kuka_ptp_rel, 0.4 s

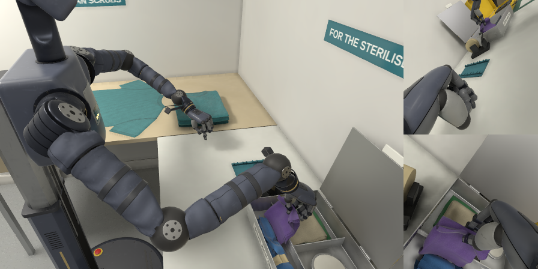R joints 43 36 -33 75 35 -70 24, 662 -336 949, -6 1 -100, 99 -12 -6, 1, tips 15 35 126, 22 51 126, 4 50 127, -13 47 122, -28 50 110. L joints 63 58 -95 97 -47 12 111, 529 165 922, 21 -32 -93, -50 78 -38, 0, tips 22 -44 80, 18 -48 125, 6 -44 74, -10 -40 66, -22 -39 60. Torso joints 793. Base. Camera 236 -794 1611, 23 80 -56, 96 -28 -1

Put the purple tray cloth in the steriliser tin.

R: PTP_REL {A1 1.22, A2 -1.34, A3 -0.34, A4 -3.55, A5 0.16, A6 1.13, A7 -1.43}
R: GRIP(0.0)
